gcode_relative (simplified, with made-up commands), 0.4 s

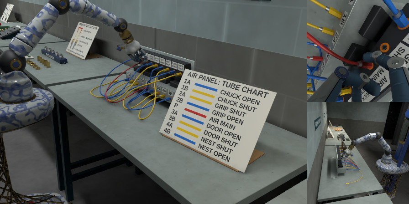R 731 -24 191, 52 -1 -86, 86 0 52, 32, tips 0 28 102, 20 8 144, -20 8 143. Base. Camera -236 -1452 609, 56 75 -36, 81 -59 2

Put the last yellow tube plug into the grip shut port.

G91 G1 X-0.1 Y0.1 Z0.5 A0.0 B0.0 C0.0 S29.2
M100 (index) -1.1 1.1 0.9
M100 (middle) 1.1 0.8 0.9
